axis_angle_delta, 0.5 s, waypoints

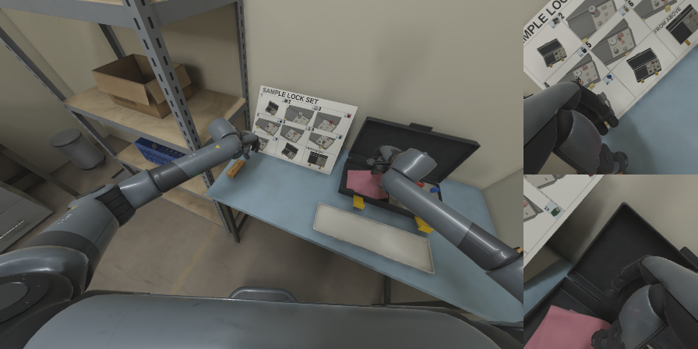R 589 -420 127, 21 -7 -97, 92 -33 22, 45, tips 17 16 124, 26 78 125, 6 78 125, -13 40 67. L 663 71 100, 7 -4 -100, -84 53 -8, 34, tips 17 -22 123, 26 -72 125, 6 -72 124, -15 -72 121. Base. Camera 125 3 644, 61 3 -79, 4 -100 0

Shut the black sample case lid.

right position: 1.0 -8.6 6.4; rotation: -0.36 -0.92 -0.17 6.8; gripper: 6.5; thumb: 0.0 -1.1 0.0; index: 0.1 1.0 0.0; middle: 0.0 1.0 0.0; ring: 0.0 0.0 0.1
left position: 0.0 0.0 0.0; thumb: 0.0 0.0 0.0; index: 0.0 0.0 0.0; middle: 0.0 0.0 0.0; ring: 0.0 0.0 0.0
